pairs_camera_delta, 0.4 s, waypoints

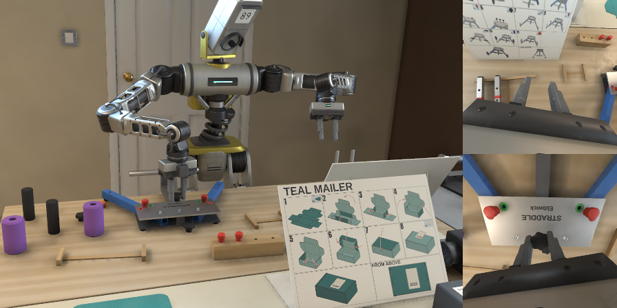R -169 133 1576, -4 96 28, 86 -11 51, 29. L 329 -57 1703, 0 94 -33, -100 -2 -5, 36. Base. Camera 670, 4 -96 -28

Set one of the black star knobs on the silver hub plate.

R: position x=+3 y=+6 z=-6 rotation rx=-0.2 ry=+0.2 rz=-0.4 grip=-10 | L: position x=+0 y=+0 z=+0 | base forward=+0 left=+0 turn_left=+0.0
